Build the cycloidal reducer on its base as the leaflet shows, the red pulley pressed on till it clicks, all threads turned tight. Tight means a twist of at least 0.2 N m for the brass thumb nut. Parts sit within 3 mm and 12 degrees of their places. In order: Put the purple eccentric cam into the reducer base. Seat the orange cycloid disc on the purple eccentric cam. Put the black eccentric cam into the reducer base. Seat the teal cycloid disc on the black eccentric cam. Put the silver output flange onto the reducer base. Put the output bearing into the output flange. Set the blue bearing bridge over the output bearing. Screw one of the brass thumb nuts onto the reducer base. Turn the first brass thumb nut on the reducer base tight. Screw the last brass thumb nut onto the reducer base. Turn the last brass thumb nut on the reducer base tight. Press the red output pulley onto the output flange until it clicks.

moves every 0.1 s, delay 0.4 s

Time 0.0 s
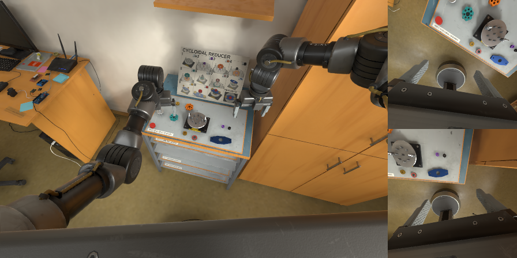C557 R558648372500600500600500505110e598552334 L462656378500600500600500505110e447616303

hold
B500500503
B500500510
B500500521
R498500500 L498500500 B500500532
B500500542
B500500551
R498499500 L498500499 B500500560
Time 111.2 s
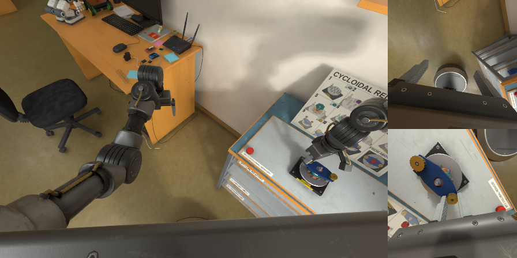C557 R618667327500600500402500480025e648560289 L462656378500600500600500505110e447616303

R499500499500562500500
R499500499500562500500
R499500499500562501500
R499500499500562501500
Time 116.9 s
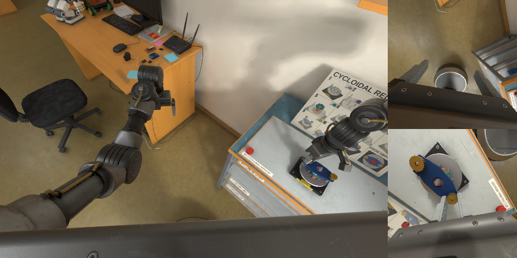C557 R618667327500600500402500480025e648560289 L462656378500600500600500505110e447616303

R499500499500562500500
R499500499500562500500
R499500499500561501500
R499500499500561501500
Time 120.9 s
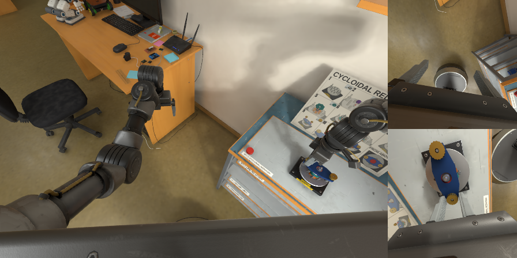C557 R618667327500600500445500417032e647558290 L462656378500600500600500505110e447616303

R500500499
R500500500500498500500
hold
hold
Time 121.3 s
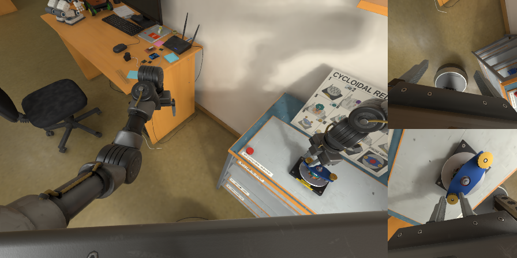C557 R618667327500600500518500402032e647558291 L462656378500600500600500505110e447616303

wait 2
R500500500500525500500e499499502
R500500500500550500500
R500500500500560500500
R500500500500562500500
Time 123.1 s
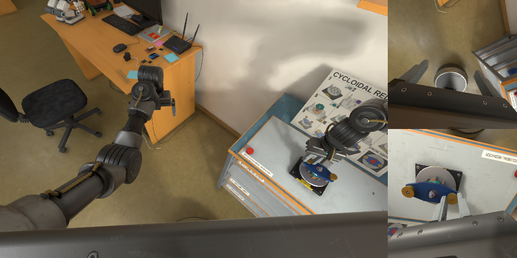C557 R618667327500600500411500546024e648561288 L462656378500600500600500505110e447616303

R499500500500562500500
R499500500500562501500
R499500500500562501500e500500500
R499500500500562501500
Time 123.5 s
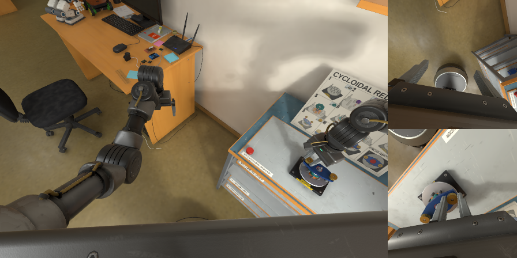C557 R618667327500600500479500598024e648563287 L462656378500600500600500505110e447616303

R500500500500561501500
R500500500500562501500
R500500500500563501500
R500500500500558501510
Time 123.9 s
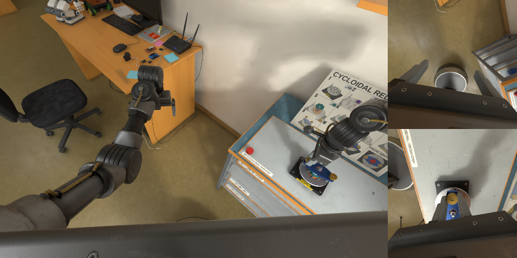C557 R618667327500600500564500577024e648563287 L462656378500600500600500505110e447616303

R500500500500537501507
R500500500500514500500
R499500500
R499500500500496500500
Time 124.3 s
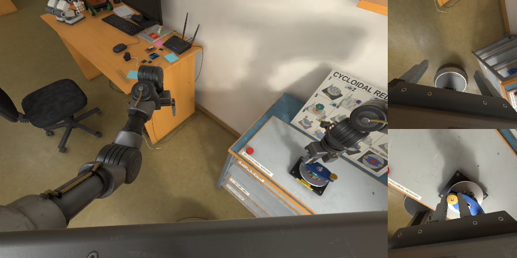C557 R618667327500600500600500499024e649565286 L462656378500600500600500505110e447616303

R499500500500475501500
R500500500500452500500e499495504
R500499500500440500500
R500499500500439500500
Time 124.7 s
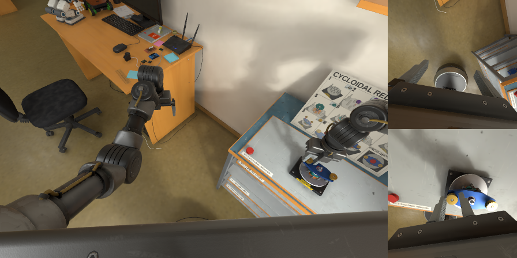C557 R618667327500600500594500466031e648566285 L462656378500600500600500505110e447616303

R500500499500439500500
R500500500500438500500
R500500500500438500500e499495504
R500500500501438500500
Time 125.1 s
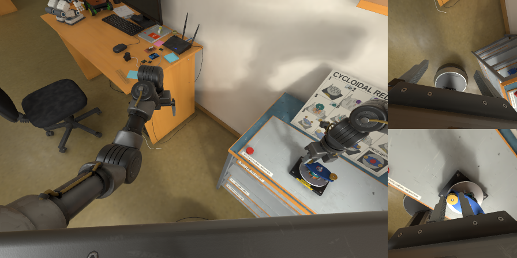C557 R618667327500600500598500522031e648564286 L462656378500600500600500505110e447616303

R500500500501438500500
R500500499500438499500
R500499499500438499500
R499499500500438500500e500495502
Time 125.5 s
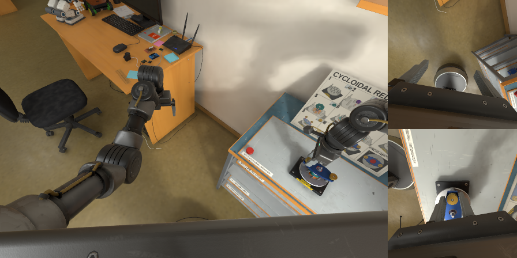C557 R618667327499600500544501590031e648563287 L462656378500600500600500505110e447616303

R500500500500439500500
R500500500500439500500
R500500500501438500500
R499500500501438500500e499496503
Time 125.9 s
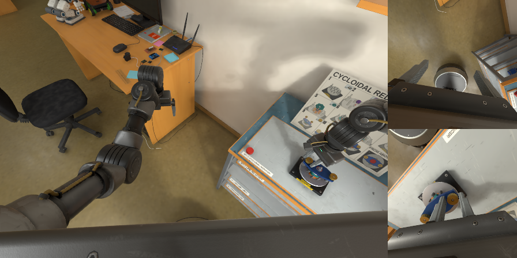C557 R618667327500600500458500591031e648562288 L462656378500600500600500505110e447616303

R500500500500438500500
R500499500500438500500
R500499500500438500500
R500500500500439500500e499496503
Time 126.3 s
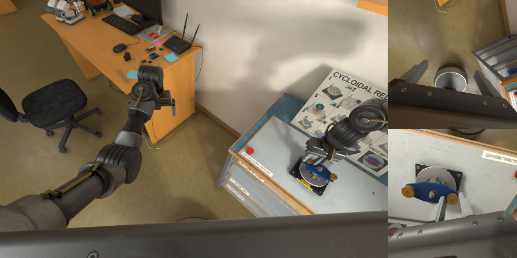C557 R618667327500600500403500525031e648561288 L462656378500600500600500505110e447616303

R499500500500439500500
R500500500500438500500
R500500499500438500500e499494503
R500500500500443500469
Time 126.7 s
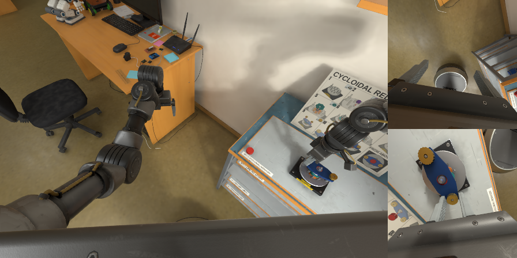C557 R618667327500600500421500439031e648559289 L462656378500600500600500505110e447616303

R500499500500463500500
R500500500500486500500
hold
hold
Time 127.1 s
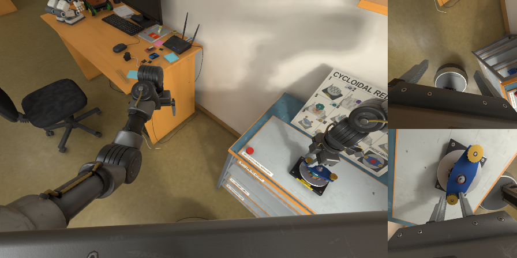C557 R618667327500600500497500400031e647558291 L462656378500600500600500505110e447616303

hold
hold
hold
R499500500500523500500
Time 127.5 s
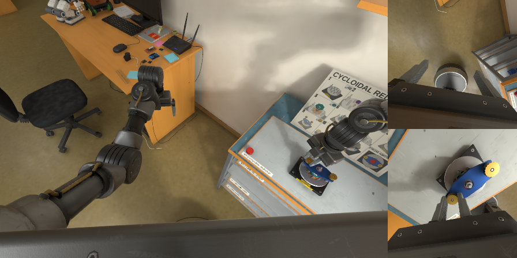C557 R618668327500600500530500405024e647557291 L462656378500600500600500505110e447616303

R499500500500547500500
R499500500500558500500
R500500500500559500500e501502498
R500500500500559500500
R500500500500558500500
R500500500500559500500
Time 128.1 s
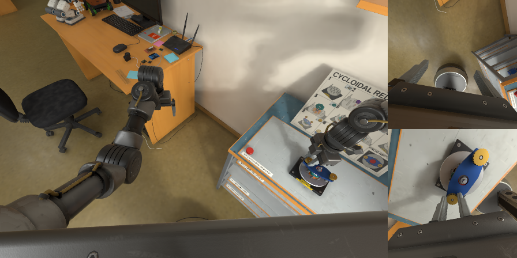C557 R618668327500600500487500401024e647558291 L462656378500600500600500505110e447616303

R500500500500559500500
R500500500500558500500e501501498
R500500500500559500500
R500500500500559500500
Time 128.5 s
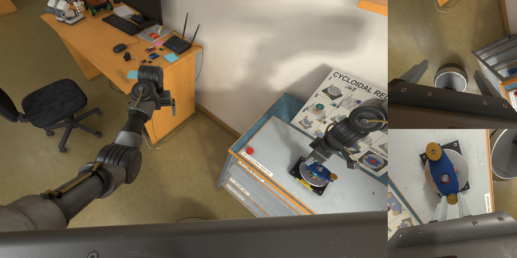C557 R618667327500600500417500444024e647559290 L462656378500600500600500505110e447616303

R500500500500559500500
R500500500500558500500
R500500500500559500500e501501498
R500500500500558500500
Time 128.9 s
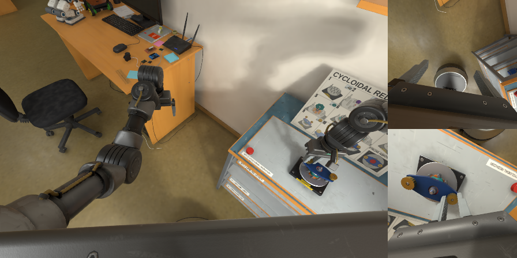C557 R618667327500600500403500526024e648561289 L462656378500600500600500505110e447616303

R500500500500559500500
R500500500500559500500
R500500500500559500500e501501498
R500500500500560500500
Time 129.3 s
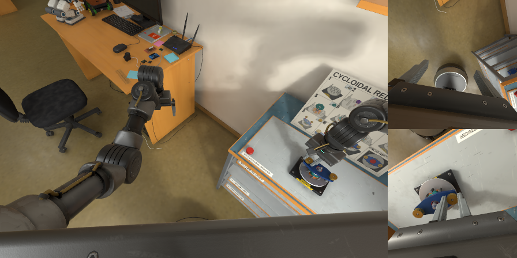C557 R618667327500600500455500589024e648562288 L462656378500600500600500505110e447616303

R500500500500558500500
R500500500500558500500
R500500499500559500500
R500500500500560500500e501501498
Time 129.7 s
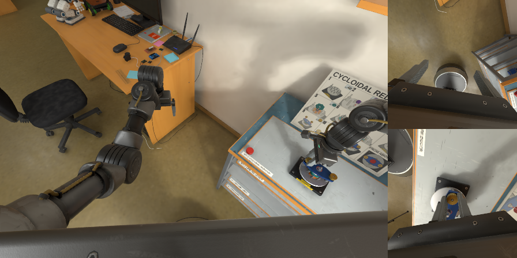C557 R618667327500600500538500592024e648563287 L462656378500600500600500505110e447616303

R499500500500560501500
R499500500500559500500
R500500499500555500500
R500500500500536500500
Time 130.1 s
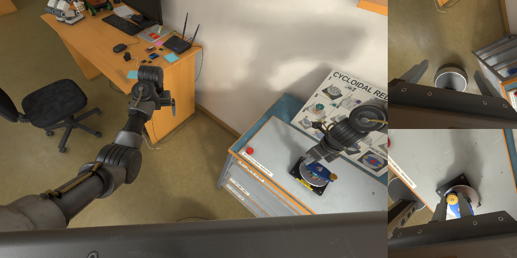C557 R618667327500600500594500534026e648565286 L462656378500600500600500505110e447616303

hold
hold
hold
R500500500500501500510
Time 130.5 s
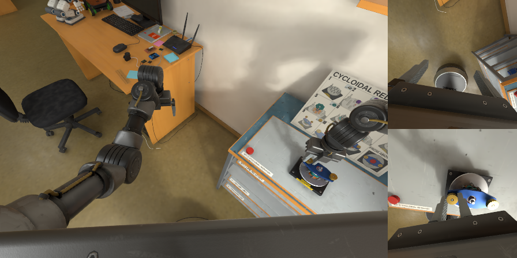C557 R618667327500600500590500456025e648566285 L462656378500600500600500505110e447616303

R500500500500501500507
hold
hold
R499500499500487500500e500496502
R499499499500464500500
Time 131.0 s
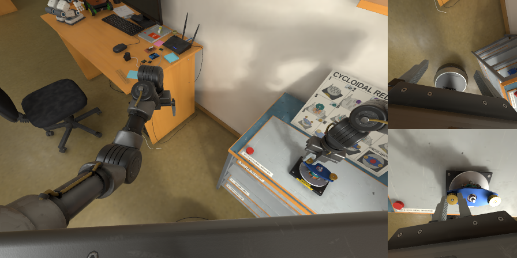C557 R618667327500600500588500452026e648566285 L462656378500600500600500505110e447616303

R500499500500446500500
R500500500500441500500
R500500500500440500500
R500500500500440500500e500495502
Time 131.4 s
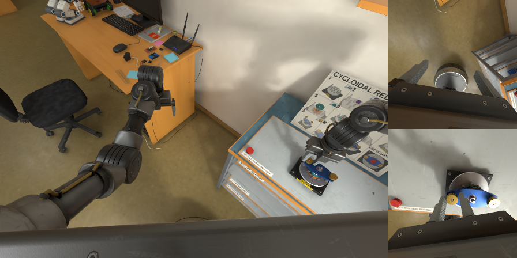C557 R618668327500600500593500464031e648566286 L462656378500600500600500505110e447616303

R500499500500440500500
R500499500501440500500
R500500500500439500500
R500500500500440500500
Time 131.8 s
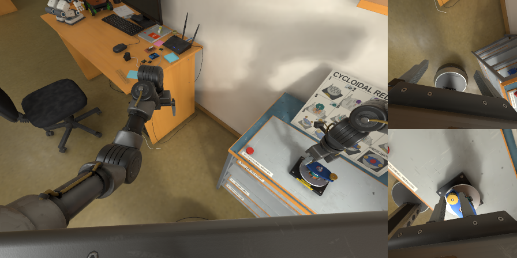C557 R618667327500600500589500546031e648565286 L462656378500600500600500505110e447616303

R500500500500440500500e499495504
R500500500501440500500
R499499500501453500469
R500500499500475500500
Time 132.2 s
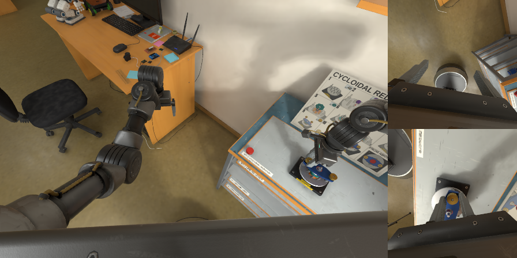C557 R618668327500600500511500599031e648563287 L462656378500600500600500505110e447616303

hold
R500500500
hold
hold
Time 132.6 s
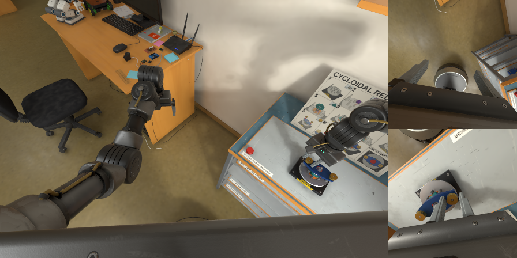C557 R618667327500600500450500587031e648562288 L462656378500600500600500505110e447616303

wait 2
R500500500500525500500
R500500500500549500500
R500500500500560500500e500502499
R500500500500561500500
R500500500500561500500
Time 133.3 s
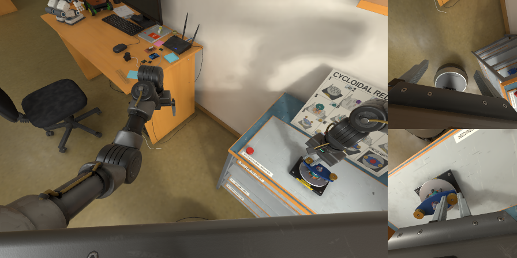C557 R618667327499600500448500586024e648562288 L462656378500600500600500505110e447616303

R500500500500562500500
R500500500500561500500
R500500499499560500500e500501500
R500500499499560500500
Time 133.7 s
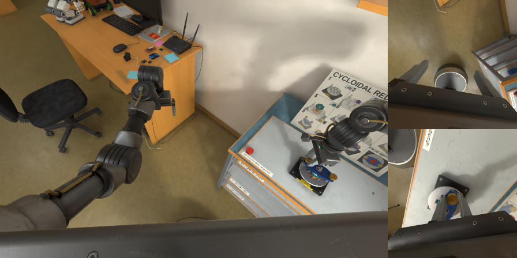C557 R618668327500600500522500598026e648563287 L462656378500600500600500505110e447616303

R499500500500560500500
R500500500500562500500
R500500500500557501500
R500500500500536500500
